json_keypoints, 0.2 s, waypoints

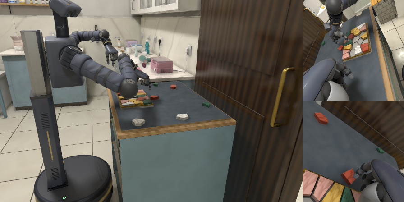R 472 -180 920, 5 -1 -100, 94 -34 5, 47, tips 15 5 125, 15 89 126, 6 44 68, -10 40 59, -21 39 53. L 360 166 1024, 0 0 -100, -22 97 0, 40, tips 15 -9 125, 15 -85 126, 7 -44 74, -10 -41 66, -21 -39 60. Base. Camera -26 -1372 1334, 40 84 -36, 91 -42 1
{"right": {"points": [466.0, -179.2, 1040.3, 440.6, -169.1, 918.8, 503.3, -191.8, 922.1], "thumb": [15.2, 4.6, 124.6], "index": [14.9, 88.8, 125.5], "middle": [6.3, 43.8, 67.9], "ring": [-9.8, 39.8, 59.3], "little": [-21.4, 39.4, 53.4]}, "left": {"points": [359.9, 165.7, 1144.0, 353.3, 195.1, 1024.1, 366.7, 136.9, 1024.0], "thumb": [14.6, -9.4, 124.6], "index": [14.6, -84.5, 125.6], "middle": [6.6, -43.8, 74.2], "ring": [-10.1, -40.7, 65.7], "little": [-21.4, -38.9, 59.8]}, "base": [0.0, 0.0, 0.000]}

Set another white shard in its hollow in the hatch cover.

{"right": {"points": [476.3, -221.9, 1043.2, 451.6, -207.0, 921.9, 510.3, -240.2, 924.7], "thumb": [15.1, 4.4, 124.6], "index": [14.9, 89.2, 125.5], "middle": [6.3, 43.8, 73.9], "ring": [-9.9, 39.8, 62.4], "little": [-21.8, 39.2, 55.8]}, "left": {"points": [359.9, 165.0, 1144.2, 353.3, 194.5, 1024.3, 366.7, 136.2, 1024.1], "thumb": [14.6, -8.8, 124.6], "index": [14.7, -84.7, 125.7], "middle": [6.6, -43.8, 74.3], "ring": [-10.2, -40.8, 65.4], "little": [-21.1, -39.1, 59.5]}}
